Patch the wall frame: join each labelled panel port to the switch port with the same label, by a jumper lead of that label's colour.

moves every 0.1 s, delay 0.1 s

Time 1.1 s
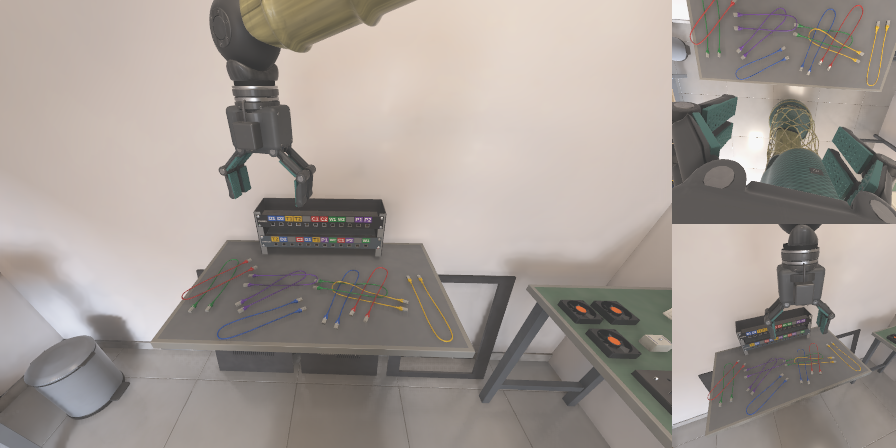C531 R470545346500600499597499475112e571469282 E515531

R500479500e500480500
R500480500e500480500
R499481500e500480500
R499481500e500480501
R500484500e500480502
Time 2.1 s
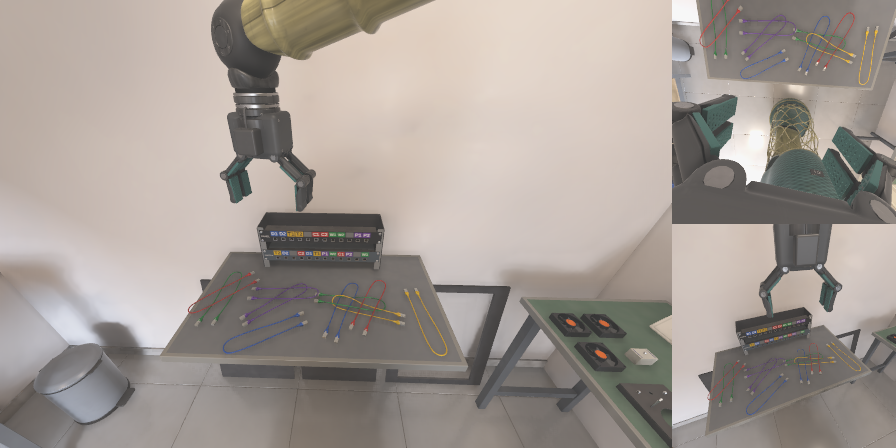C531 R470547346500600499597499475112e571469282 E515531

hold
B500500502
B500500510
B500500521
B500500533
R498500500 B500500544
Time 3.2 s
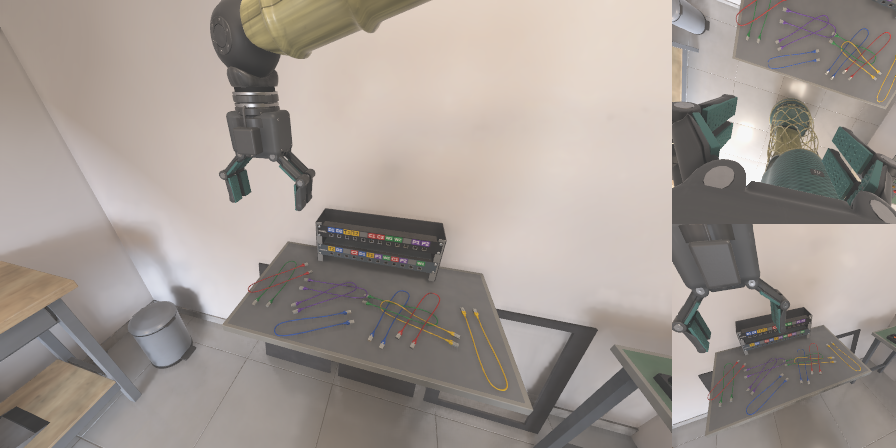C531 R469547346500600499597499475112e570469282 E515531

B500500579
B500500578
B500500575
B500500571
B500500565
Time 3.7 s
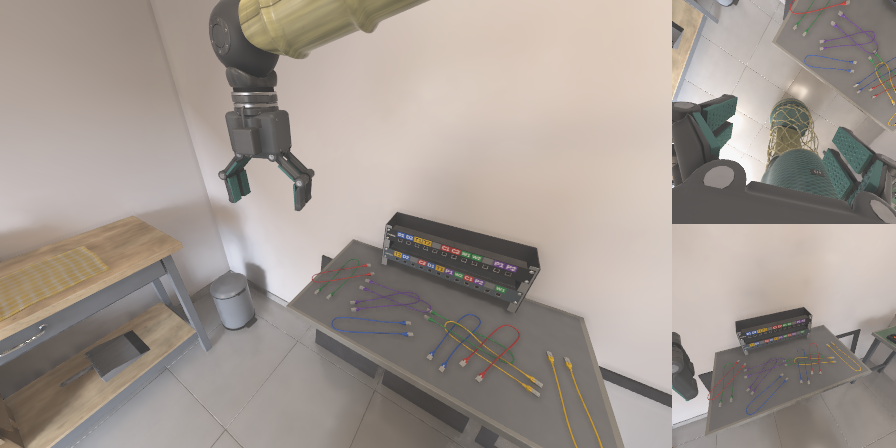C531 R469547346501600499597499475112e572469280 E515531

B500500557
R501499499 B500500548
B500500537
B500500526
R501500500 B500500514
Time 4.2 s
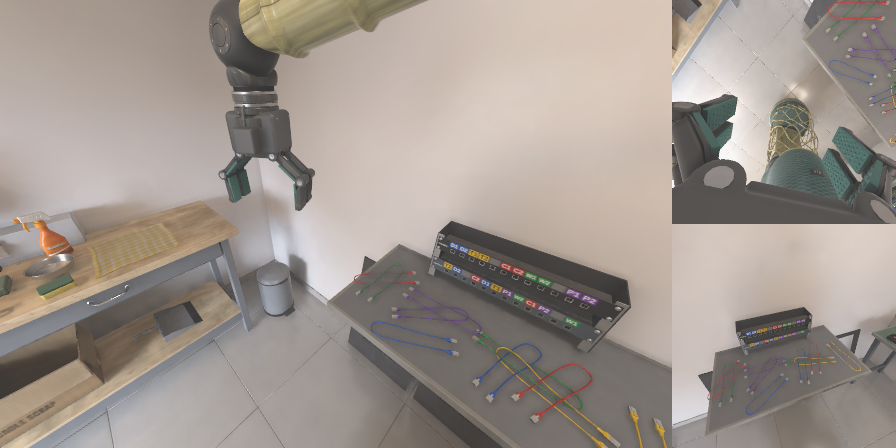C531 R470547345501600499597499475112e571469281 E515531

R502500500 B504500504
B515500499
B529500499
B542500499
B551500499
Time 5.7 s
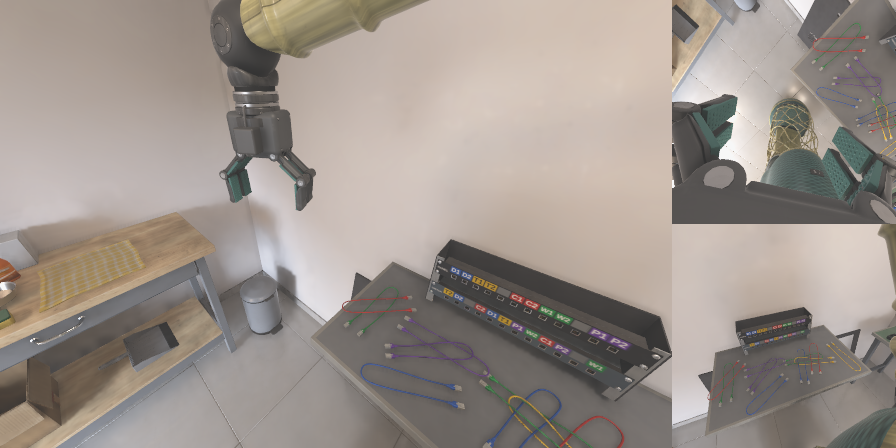C531 R470547346501600500597499475112e570469283 E515531

B499500435
B500500429
R501499499 B500500426
R501501502 B500500427
B500500431
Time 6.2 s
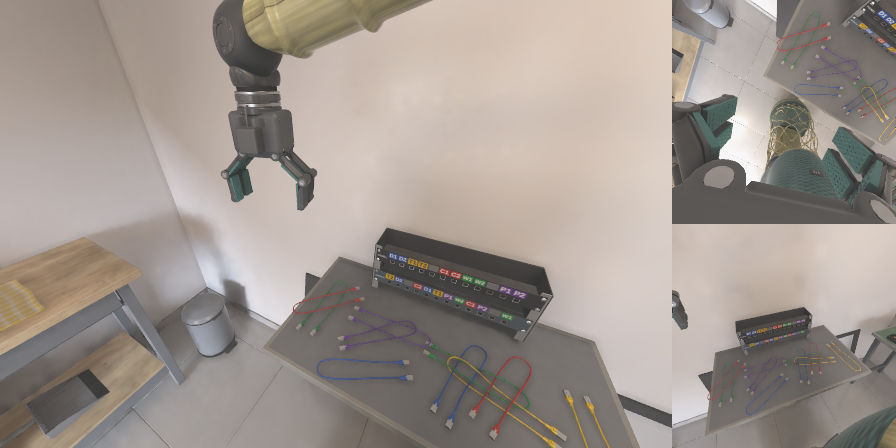C531 R471547346500600499597499475112e569469284 E515531

B500500439
B500500449
R498500499 B500500461
B500500475
R498500500 B500500489
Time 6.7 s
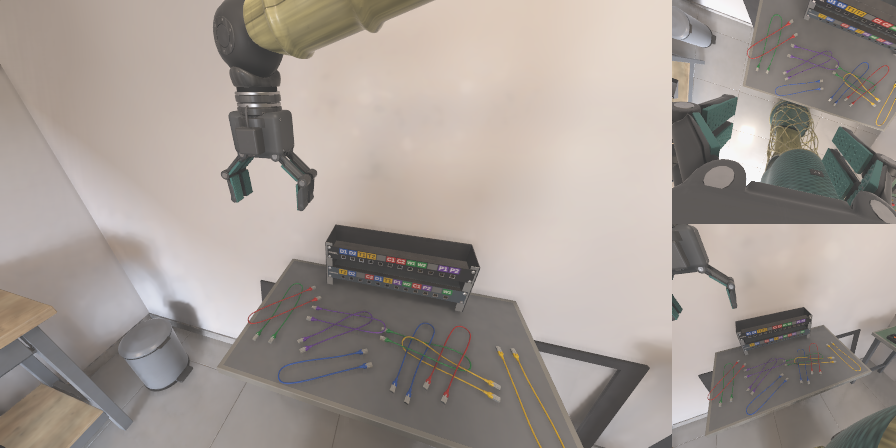C531 R470547346500600499597500475112e571469282 E515531

R497500500
R498500500
hold
hold
E498502
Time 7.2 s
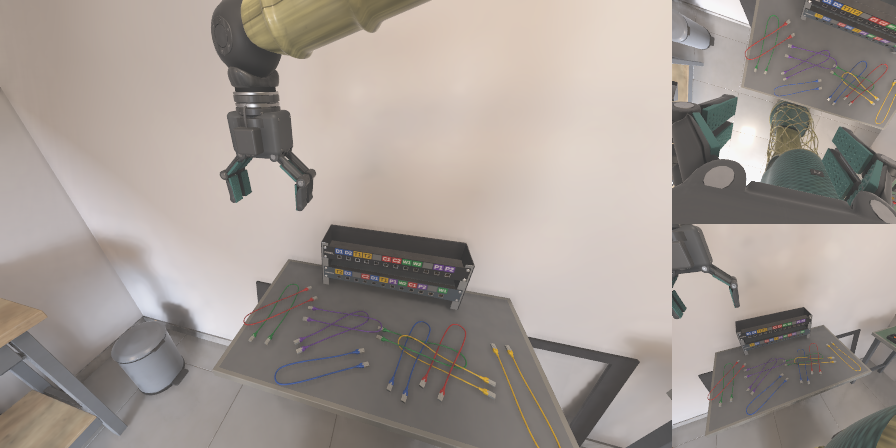C531 R470547346500600499597499475112e571469282 E515531

E486519
E465547
E445574
E436585
E445572
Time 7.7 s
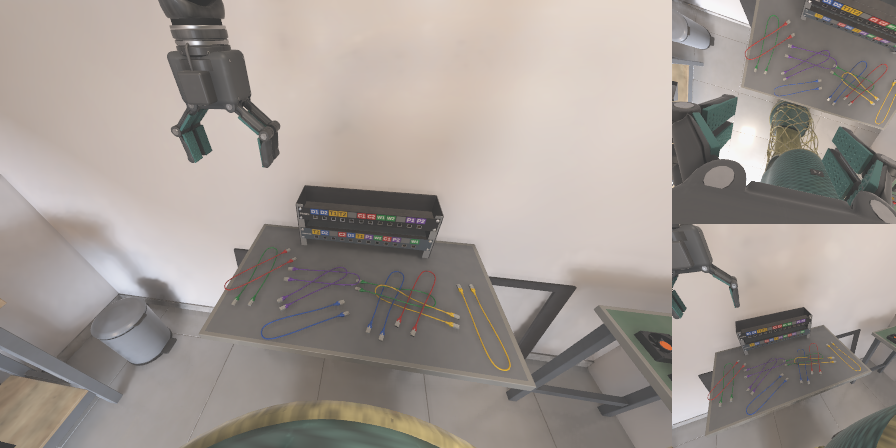C542 R452542341501600500600499490112e561465294 E506542

hold
hold
hold
hold
hold
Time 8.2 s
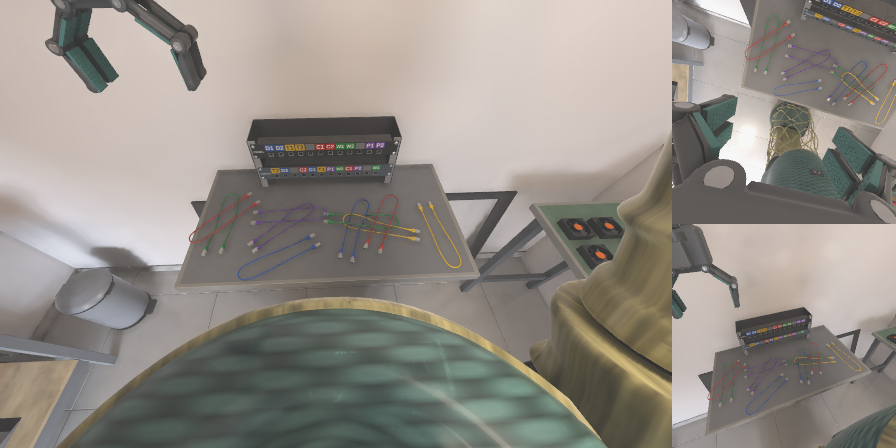C554 R435538335501600500600499506112e550460305 E497554

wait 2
R499511502500493500460
R499524505500485500460
R499540510501476500460e501520530
R499550513501470500460e502527539
R499558515500465500460e501533544
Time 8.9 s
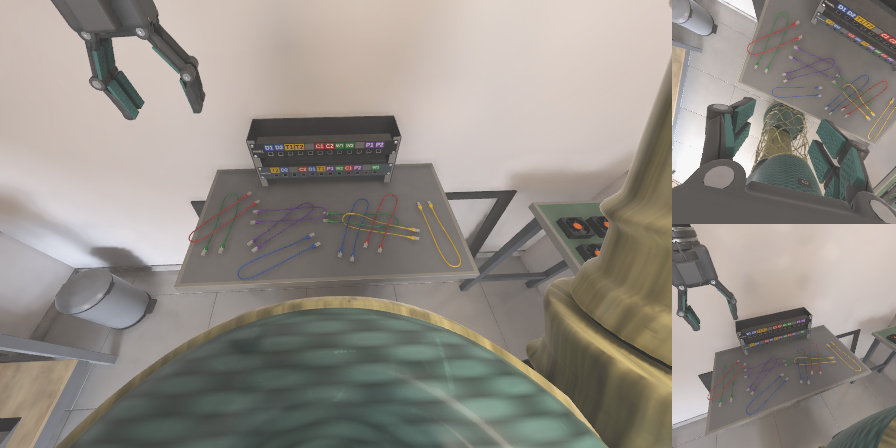C554 R435550338501600501595499532066e550468317 E497554

R499562515500462501469e500537545
R499564514501460501500e499541544
R499563515501460501500e499544542
R499563515501461501500e498546540
R499563515501461501500e497548538
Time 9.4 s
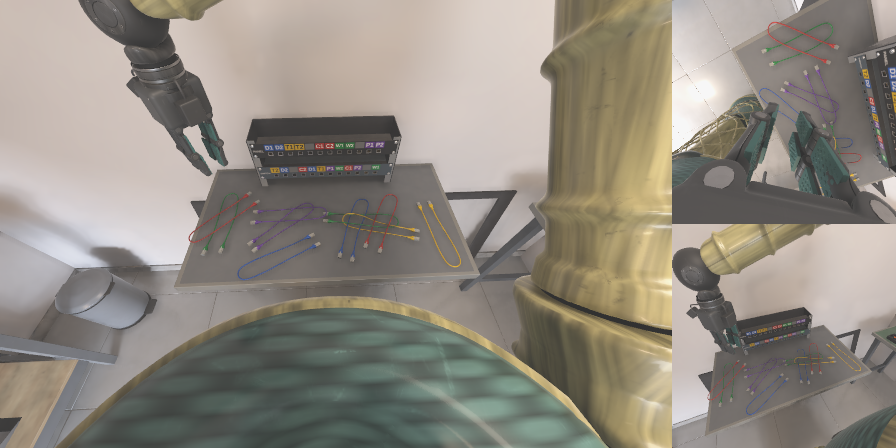C554 R434580345499600500556500583026e550486336 E497554

R499564514501460501500e496549535
R499564514501460501500e496551532
R499563515500461501500e496551529
R499563515500462500500e495552526
R499563513501464501500e494550522
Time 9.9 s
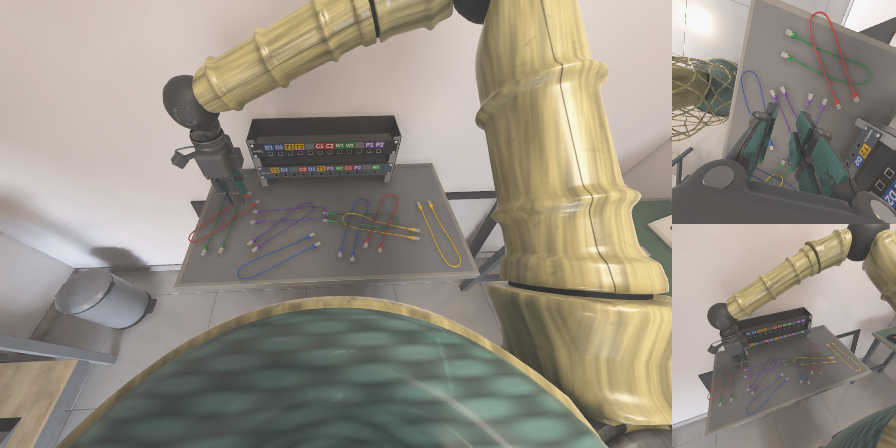C554 R433618354498600499478501598026e547519357 E497554

R499561510501468501500e494546518
R500552507500476500500e493537513
R500542504500483500500e494529509
R500530502501489501500e497521506
R500521500501493501500
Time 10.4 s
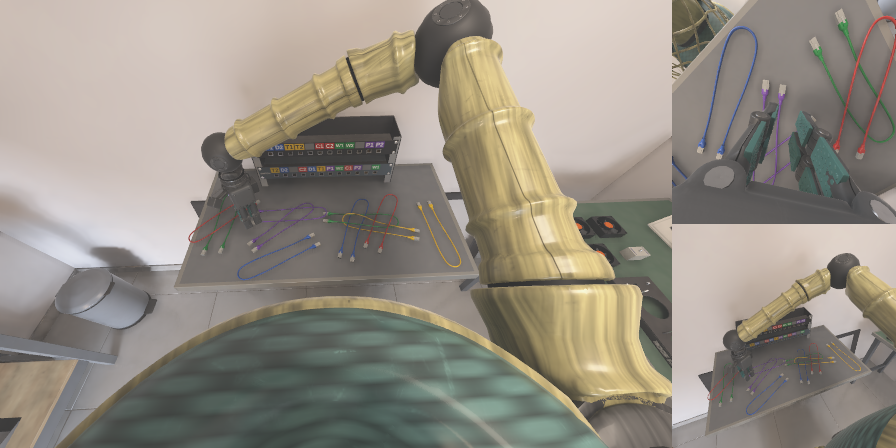C554 R433646357498600497436501577026e544538364 E497554

R500514500500495500500
R500510500500497500500
R500507500
R500504500500499500500
R500502500
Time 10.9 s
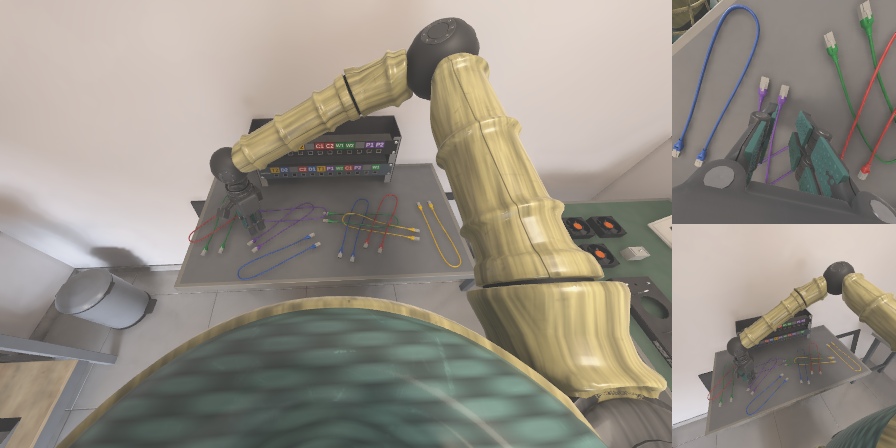C554 R433653357497600497431500572026e543541365 E497554

R500502500
hold
hold
hold
hold
R501511497500498500494
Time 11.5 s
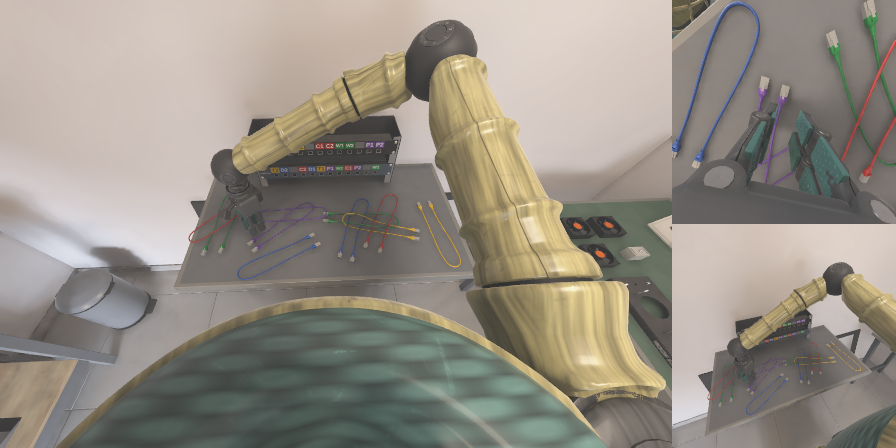C554 R433654357498600497430500572026e542541365 E497554

R502522494501497500500e498513503
R502526494
R502523497500499500500
R501514499
R500504499
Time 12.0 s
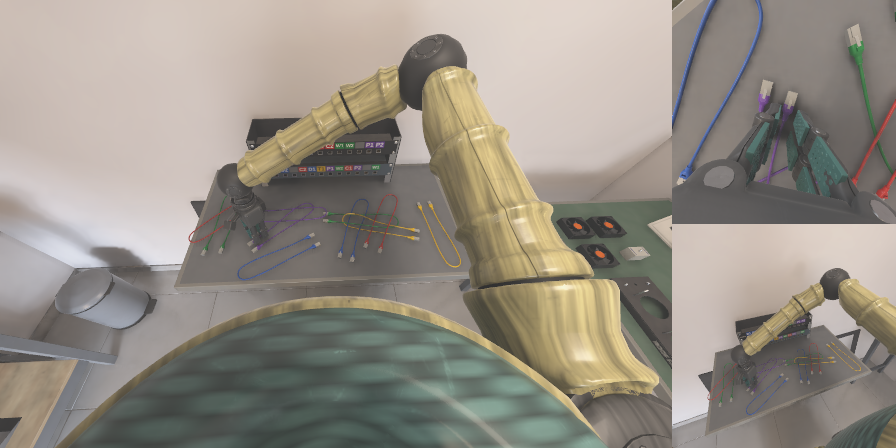C554 R434663355498600497428500570020e541547366 E497554

hold
R500503500500500501480
hold
hold
R499502500
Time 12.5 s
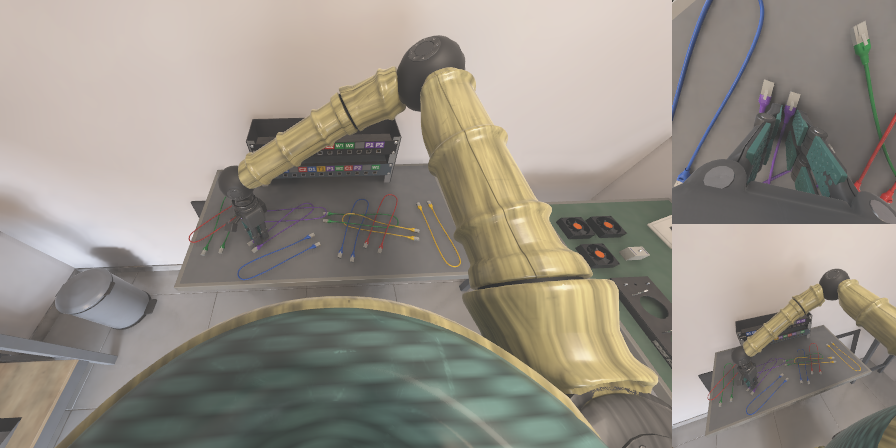C554 R434664356498600498428500570012e541547366 E497554

R499502500500500500500
hold
hold
hold
R500490501500503500500
R503476502499508501500e511486498
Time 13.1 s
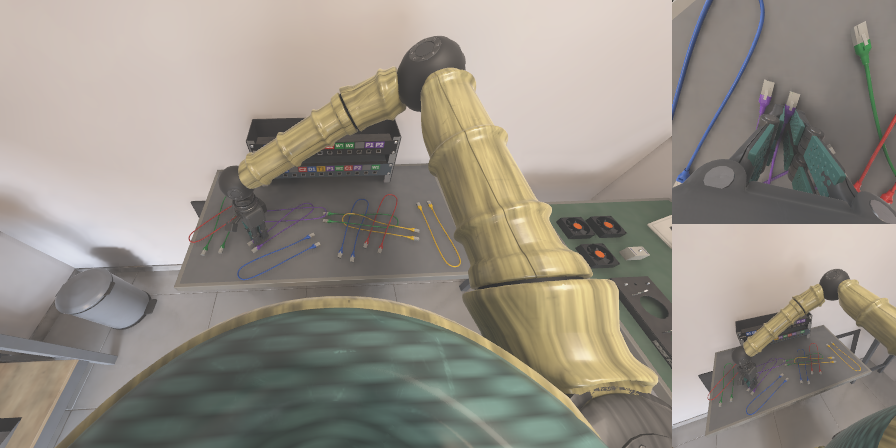C554 R434664355498600497428500570011e541546366 E497554

R514460506499513501500e525476496
R527453509499517501500e538471494
R538451515499520502500e549467491
R544452518498522502500e556469489
R547453519498522501500e557471486
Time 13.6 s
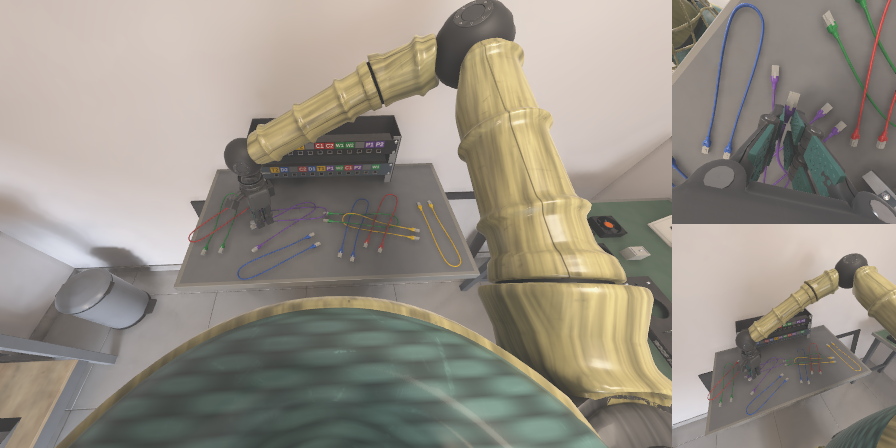C554 R444644360495600498448499585011e556533363 E497554

R547452519499522501500e555472482
R542448516499523502500e551470478
R537443512499524502500e545468475
R529438508499524501500e537464472
R520434503499524501500e528464471
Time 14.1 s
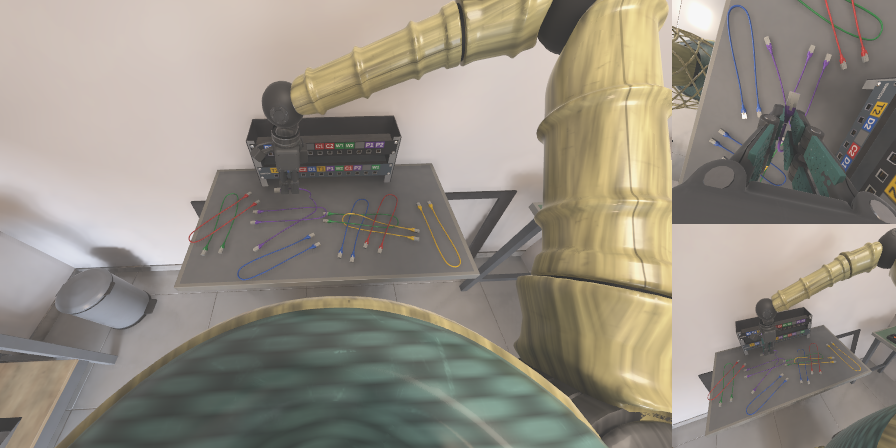C554 R469614370489599500492500600011e589514350 E497554

R510432497500524502500e518462471
R502431493500524502500e509460471
R498433491500527502500e502459470
R498444493501531502500e499461469
R504479501501535502500e498471476
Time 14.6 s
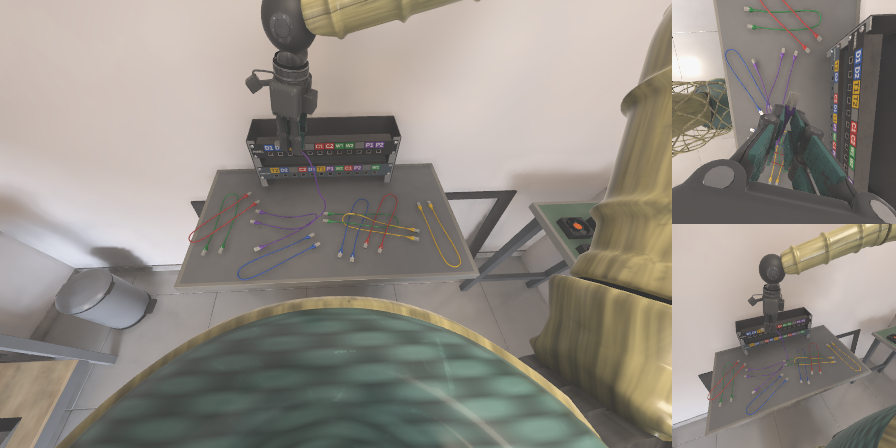C554 R472578368487599506540500592011e595492334 E497554

R511518509501536503500e496483487
R516547516502531502500e494494498
R517560519502526502500e491502506
R517565518502523501500e487506510
R517565517502522501500e483508513
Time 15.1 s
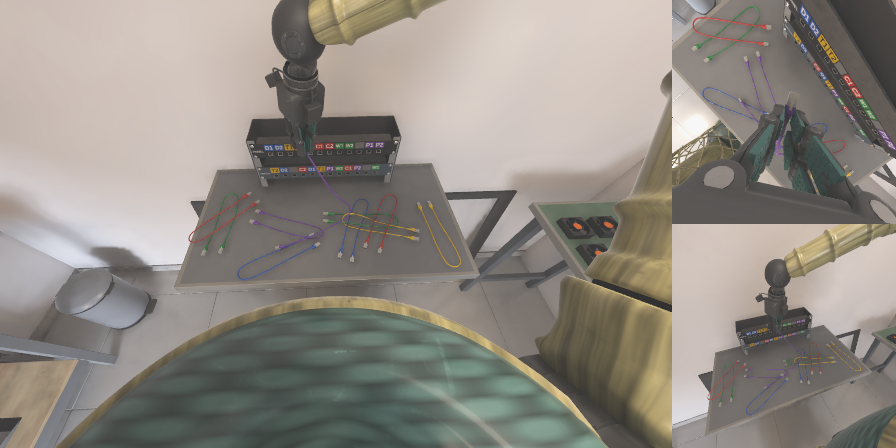C554 R478591373489598515581500559011e592489332 E497554

R518565517502521501500e479509515
R518565518502521501500e476510516
R518566518502521500500e472514519
R516564518502521500500e470517521
R513556520502520500500e470519520
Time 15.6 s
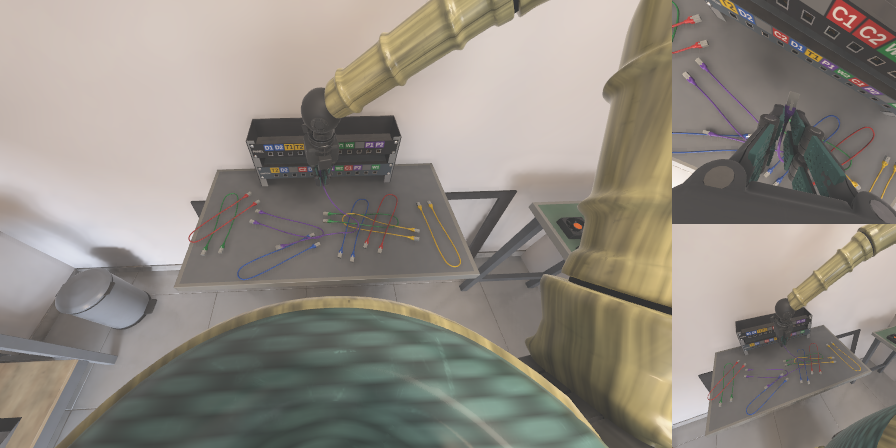C554 R488626383495598521597500522011e581495340 E497554

R508545522503519500500e473519518
R504530521502515500500
R501518519501510500500
R499509515501506499500
R499505511
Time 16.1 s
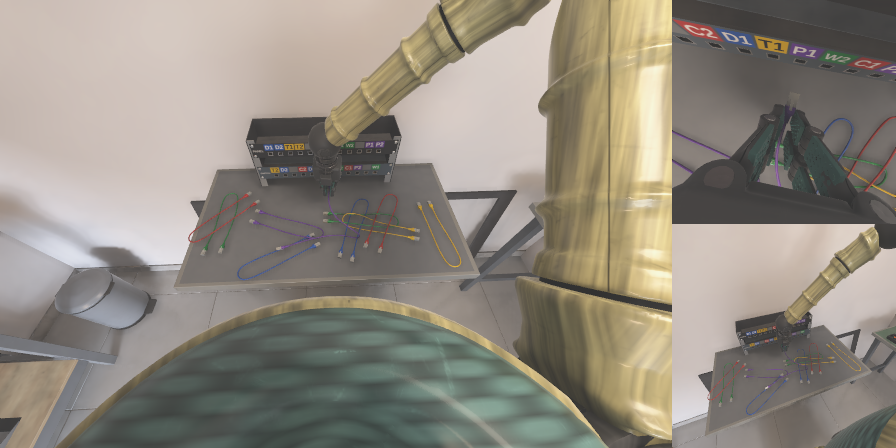C554 R492647394502597524600500492011e569504348 E497554

R499501508501501500500
R500500505
R500500503
R499500502
hold
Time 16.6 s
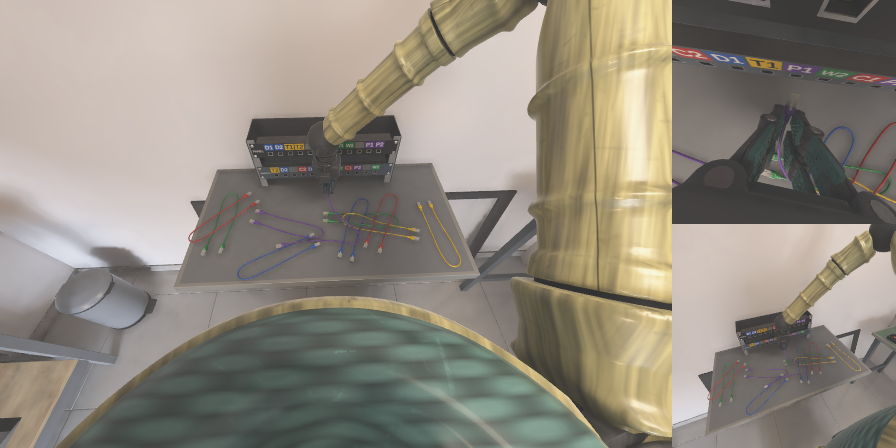C554 R491648398503597525599500489011e567505350 E497554

hold
hold
hold
hold
hold
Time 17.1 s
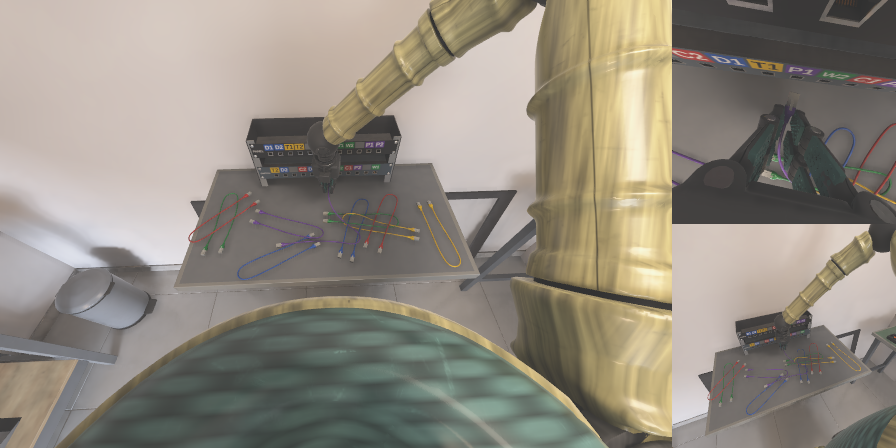C554 R491648398503597526599500489011e567505350 E497554

hold
hold
hold
hold
hold
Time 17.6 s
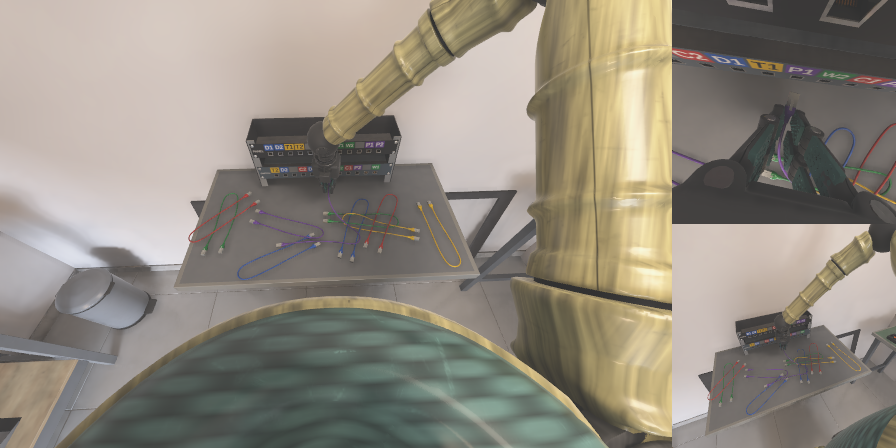C554 R491648398503597525599500489011e567505350 E497554

hold
hold
hold
R500500504
R501501507500501500500
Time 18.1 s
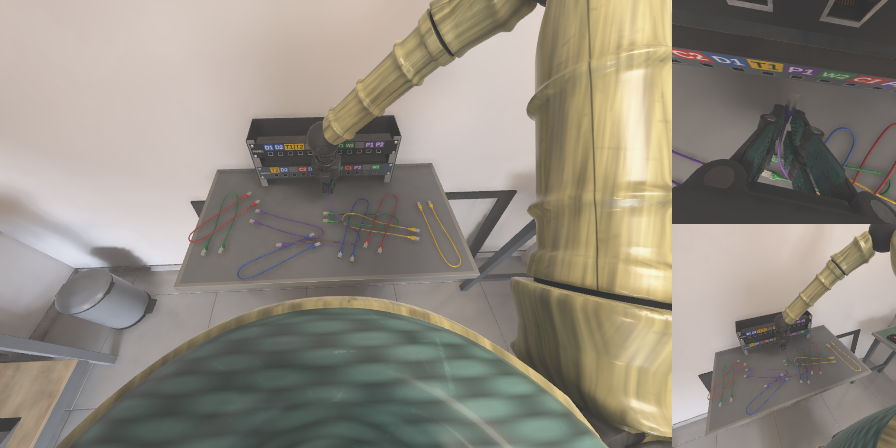C554 R491648398503597525599500489011e567505350 E497554

R501501507
R501501505e504505503
R500500503e505504502
R500500502e502502501
hold
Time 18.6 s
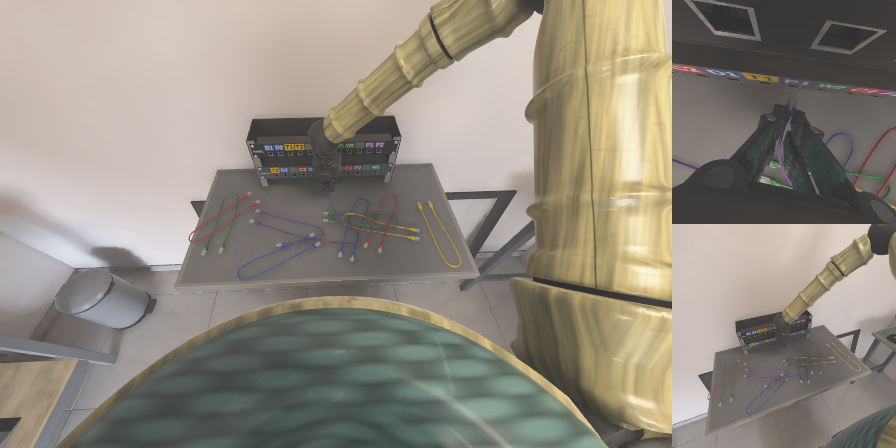C554 R492649401503597525599500488011e568508351 E497554

hold
hold
hold
R500499501
R499499502
R499499503
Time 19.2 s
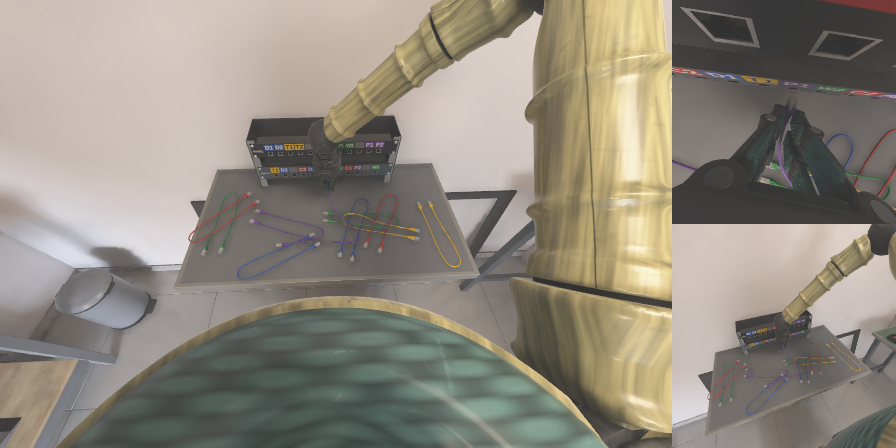C554 R492649402503597525599500488011e568508351 E497554

R499500503
R500500503
R500500500
hold
hold
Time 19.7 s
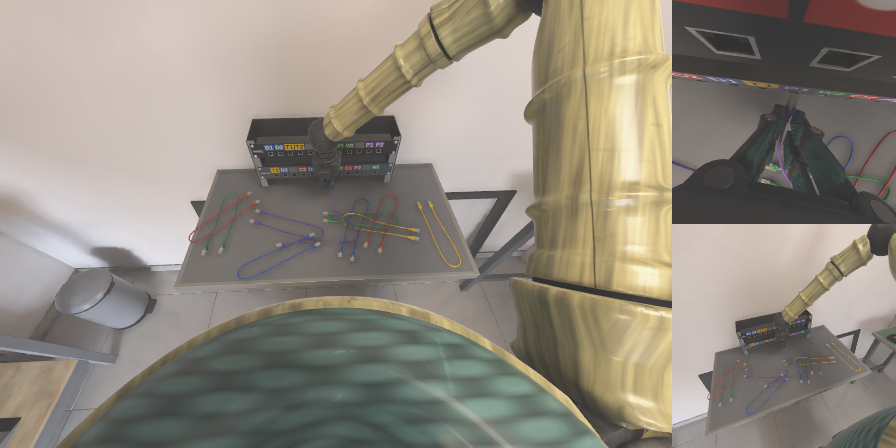C554 R491649403503597525599500488011e568508351 E497554

hold
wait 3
R498501499500501500500
R498502499
R498502500
hold
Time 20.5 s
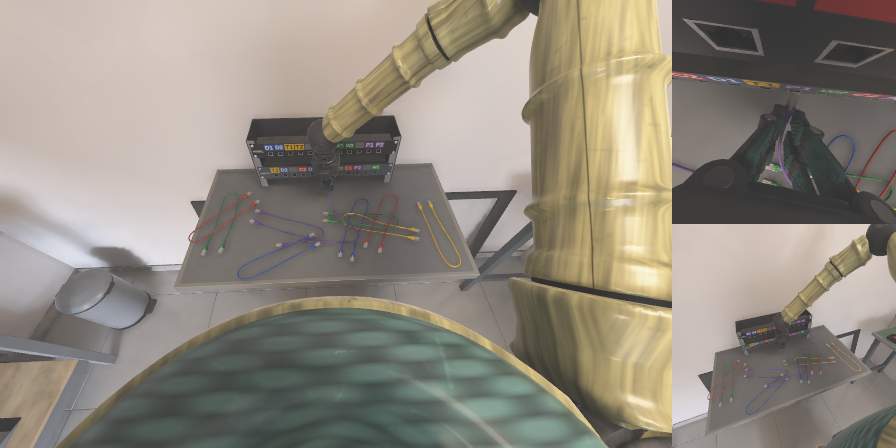C554 R491649402503597525599500487011e567508351 E497554

R499501501499499500500
R501499501496496501500
R503498502493493501500
R505496503490490501500
R505495503490490500500
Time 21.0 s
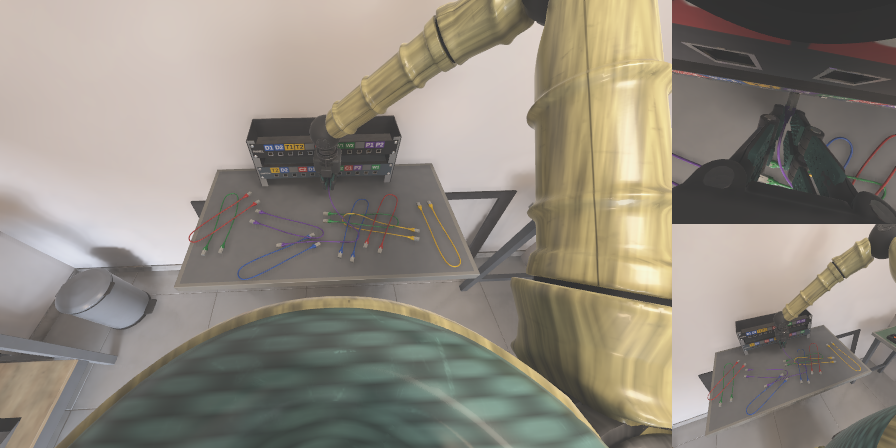C554 R492648403500599517600500497011e574512353 E497554

R503496502493494500500
hold
R500499500500500500500
hold
R500499501
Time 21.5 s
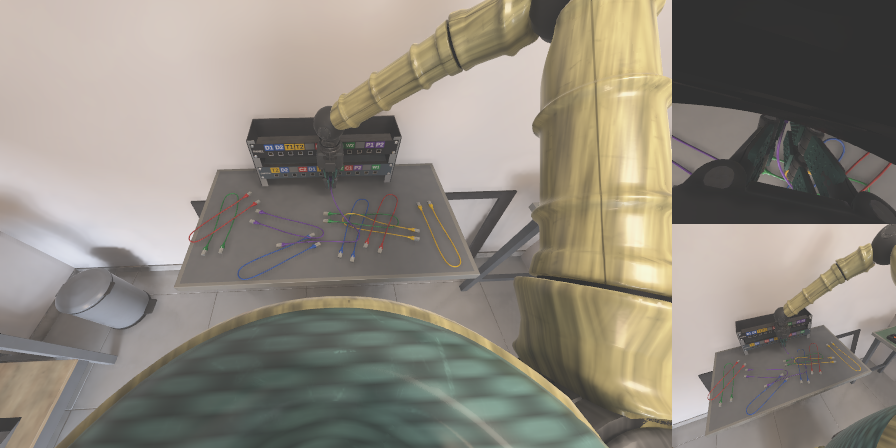C554 R493647404499599510600500503011e578516354 E497554

R501498502502499500500
R501498504504498500500
R501498506506498500500
R500499507507499500500e495493498
R500499507507500500500e495492497
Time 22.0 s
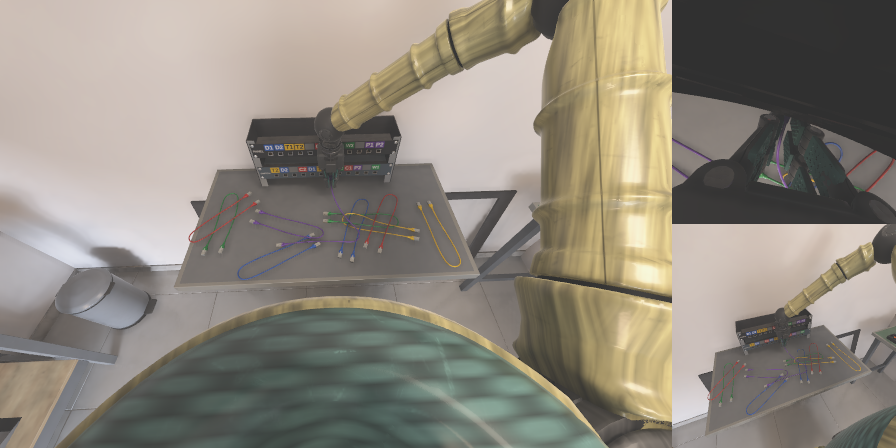C554 R493648405499599516600500506011e577514354 E497554

R500500508507501500500e492492497
R500500509505501500500
R500499510
hold
hold
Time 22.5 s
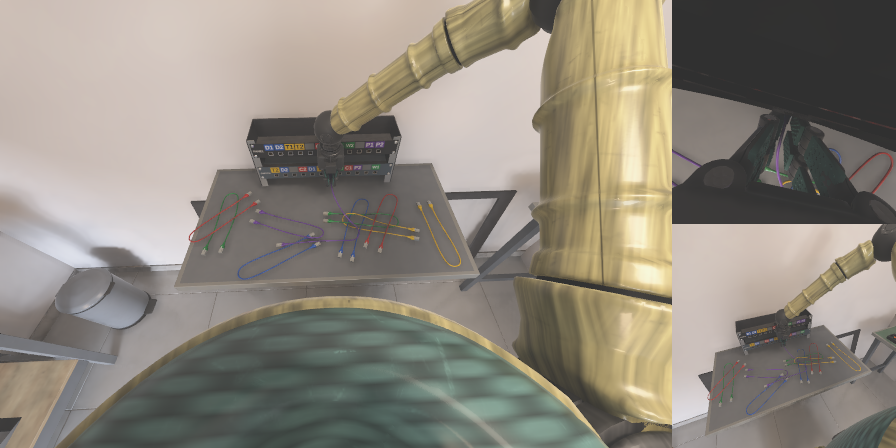C554 R493648407499598520600500505011e576513353 E497554

R500499502
R501499498
R501499497502500500500
hold
hold
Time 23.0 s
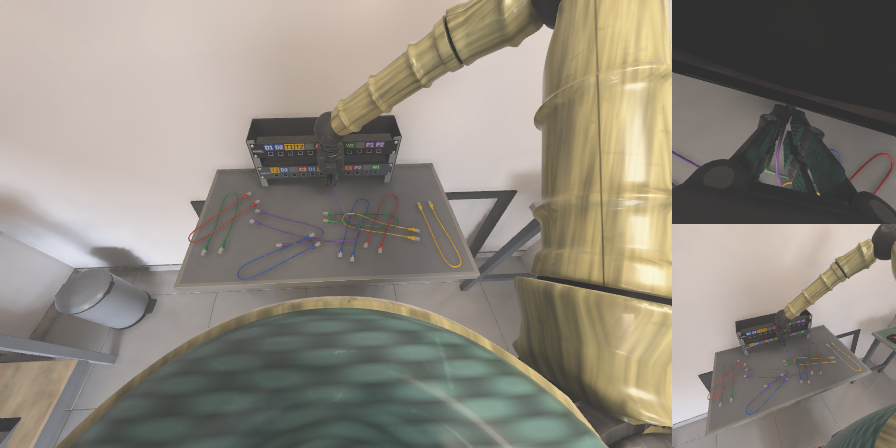C554 R493648406498598522600500506011e575511352 E497554

R500499499500500500500
hold
hold
hold
R500500500
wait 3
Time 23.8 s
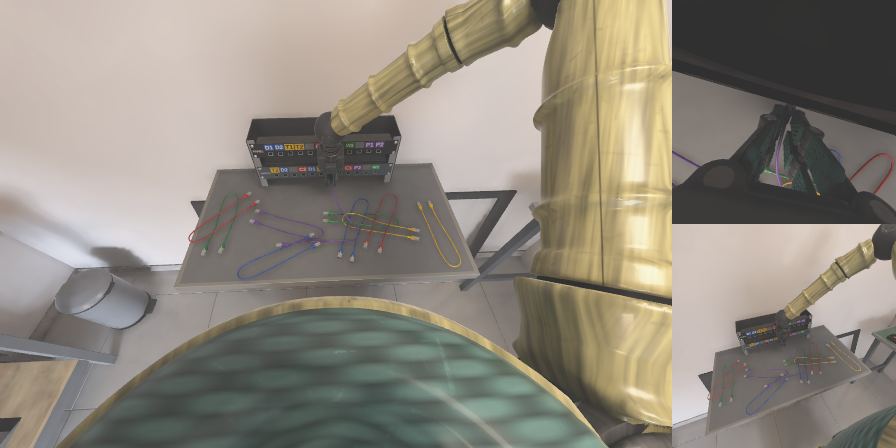C554 R493648406498598522600500506011e575512352 E497554

R500500499500500500510
R500500499500500500508
hold
hold
R499499500
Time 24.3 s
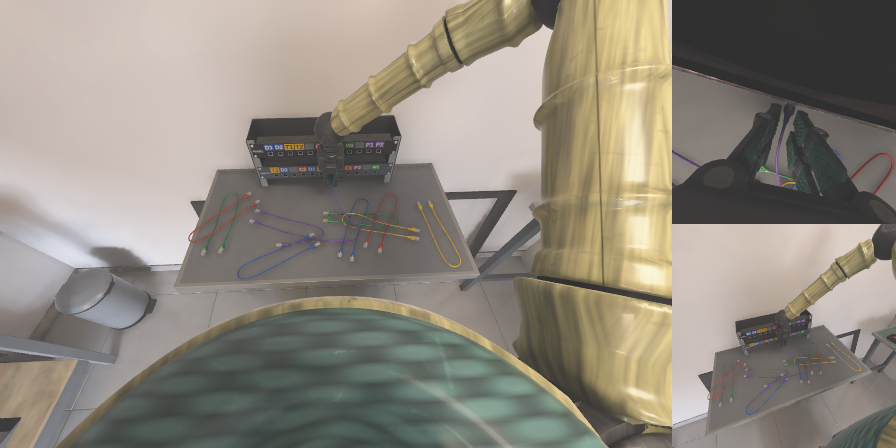C554 R493648406498598522600500506019e575512352 E497554

R500493496
R501483490500501500507
R500479476500503500500e503479487
R497482460499506500500e498476485
R491492447497515500500e485476488
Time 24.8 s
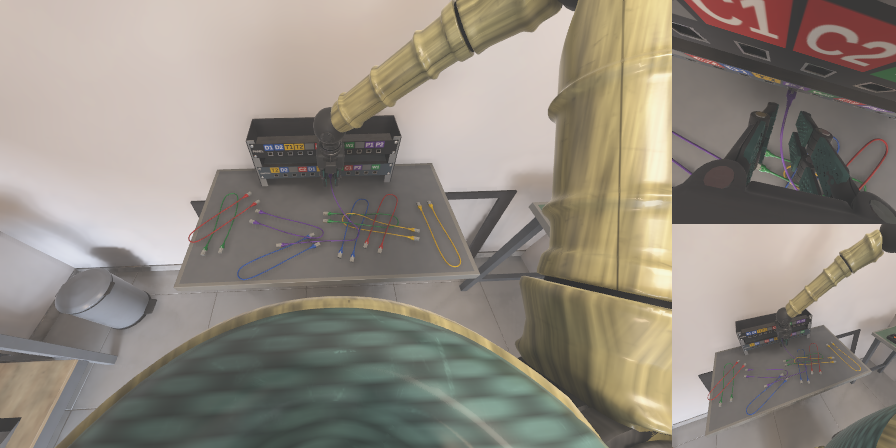C554 R493641399499598522600501503026e576506349 E497554

R483501441494527500500e471480492
R478508438492534501500e464485495
R477510437492537502500e465489496
R477508438493537504500
R478508439493536505500
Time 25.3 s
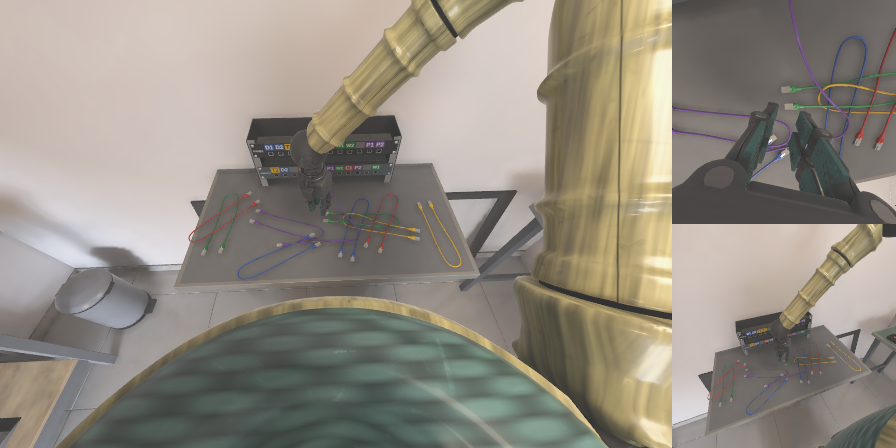C554 R483643363505599509583501445026e558494343 E497554

R480512446494532505500e469493495
R484518459495527504500
R489521474496519503500
R494520487497512503500
R498516494499507502500
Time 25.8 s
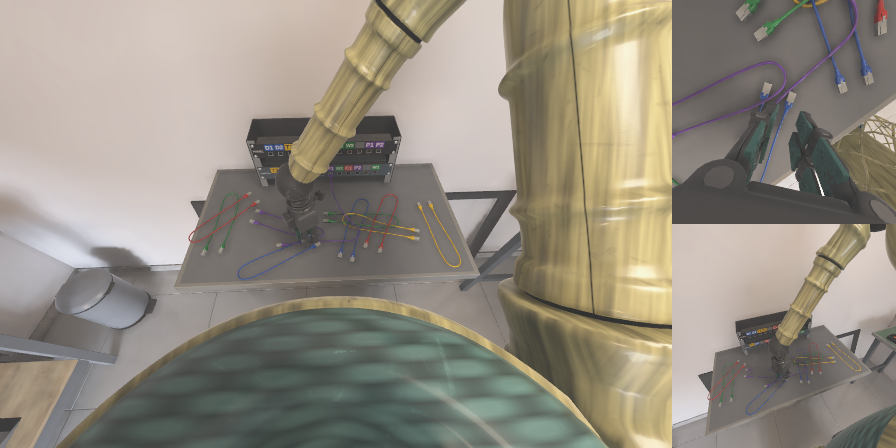C554 R477652345501600500553500415026e542493341 E497554

R500512497499504501500e492506503
R499508499e497506504
R499506500500501500500e498504503
R500504500
hold
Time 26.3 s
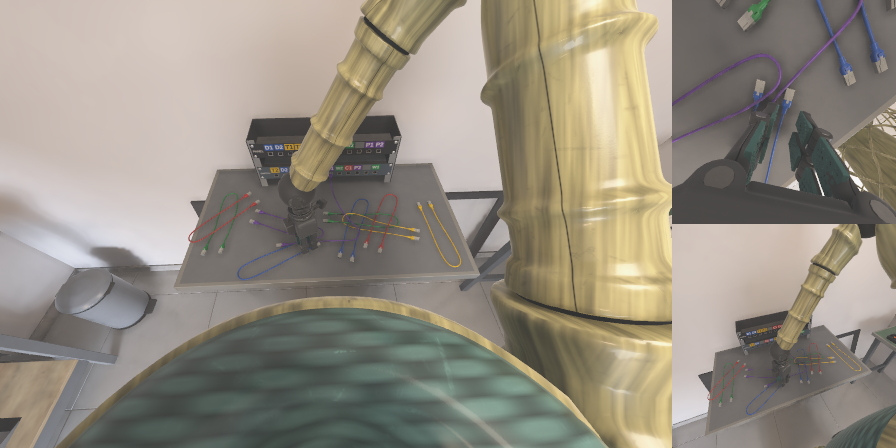C554 R476656344500600500549500413026e539495342 E497554

R500501500
R500501500
hold
hold
R500501500500500500493
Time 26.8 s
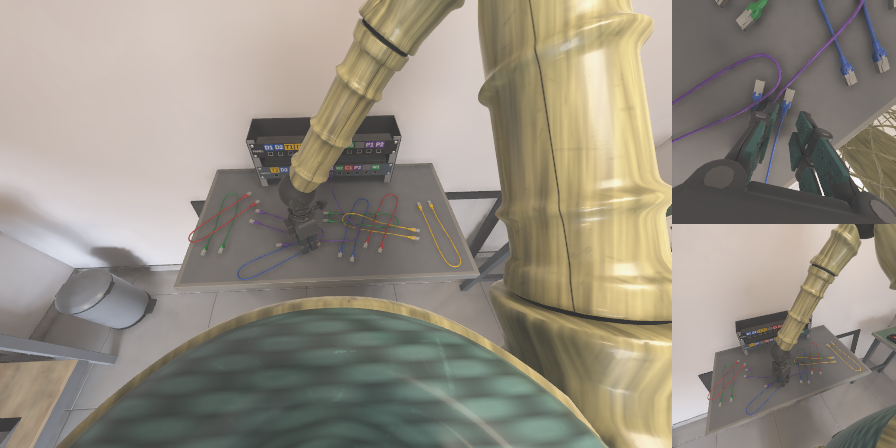C554 R476657344500600500549500413026e539495342 E497554

R500507501
R500513502500499500500
R499515502
R499513502500499500500
R500508501
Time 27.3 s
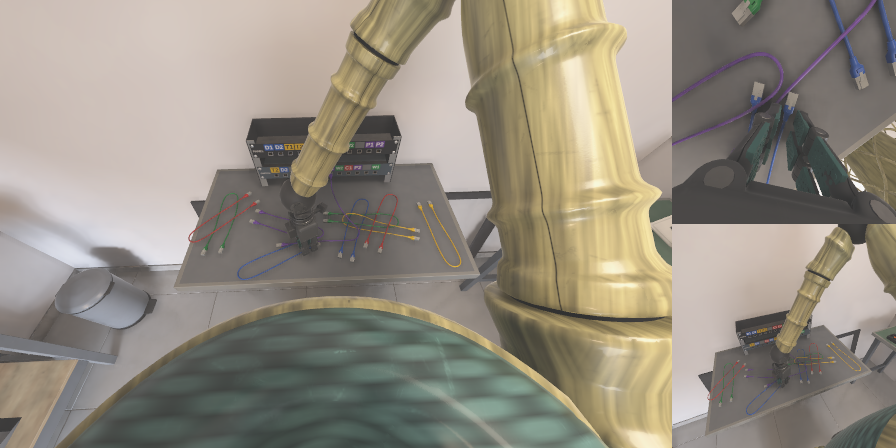C554 R476663345500600500550500413019e534499344 E497554

hold
R501501499500500500481
Re504502502
hold
hold
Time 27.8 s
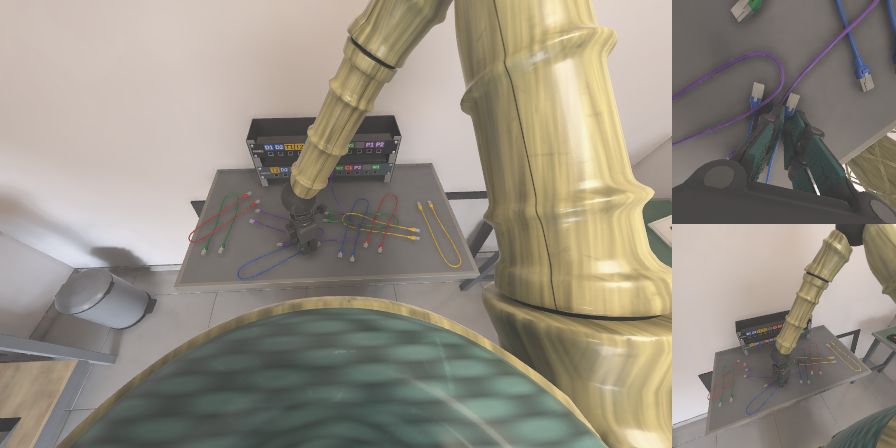C554 R476663345500600500550500414011e534499344 E497554

hold
hold
hold
R500489500500499500500
R499475500500497500500
